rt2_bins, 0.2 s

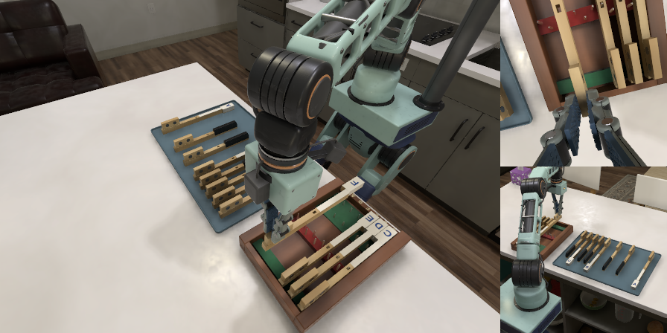R 609 271 147, 0 0 -100, -5 100 0, 11. Base. Camera 770 459 562, -35 -60 -72, -86 51 -1

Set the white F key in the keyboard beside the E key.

0 126 150 124 128 128 128 255 128 128 128
